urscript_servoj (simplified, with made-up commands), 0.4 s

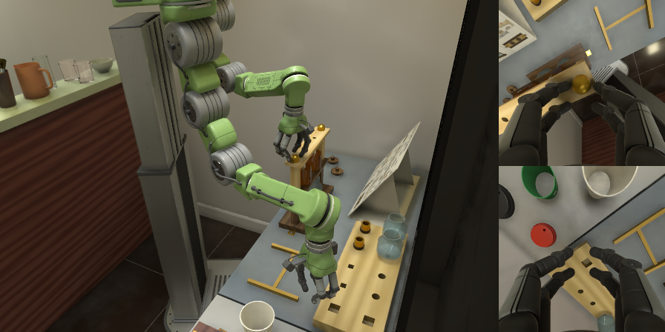R joints 46 6 15 78 138 122 -27, 369 -502 131, 0 0 -100, -48 88 0, 24, tips 19 -20 146, 18 20 147, -18 20 146, -18 -20 147. L joints -45 -33 90 48 125 141 -155, 333 -54 276, -4 6 -100, -83 -56 0, 33, tips 18 24 146, 18 -24 147, -18 -24 147, -18 24 146. Torso joints 832. Base. Camera 277 -1140 878, -7 86 -51, 100 5 -6
right: servoj([0.8102, 0.0972, 0.2677, 1.3551, 2.4091, 2.1228, -0.4690])
right: rq_move(207)
right: set_thumb([0.019, -0.020, 0.146])
right: set_index([0.018, 0.020, 0.147])
right: set_middle([-0.018, 0.020, 0.146])
right: set_ring([-0.018, -0.020, 0.147])
left: servoj([-0.7908, -0.5742, 1.5653, 0.8455, 2.1776, 2.4554, -2.7060])
left: rq_move(189)
left: set_thumb([0.018, 0.024, 0.146])
left: set_index([0.018, -0.024, 0.147])
left: set_middle([-0.018, -0.024, 0.147])
left: set_ring([-0.018, 0.024, 0.146])
set_torso([0.832])
set_base([0.000, 0.000, 0.0000])

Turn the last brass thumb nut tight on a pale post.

right: servoj([0.8102, 0.0868, 0.2903, 1.3401, 2.4118, 2.1183, -0.4665])
left: servoj([-0.7887, -0.4949, 1.3913, 1.0218, 2.1085, 2.6141, -2.0717])
left: set_thumb([0.018, 0.024, 0.147])
left: set_middle([-0.018, -0.025, 0.147])
left: set_ring([-0.018, 0.025, 0.146])
set_base([0.000, 0.000, -0.0002])
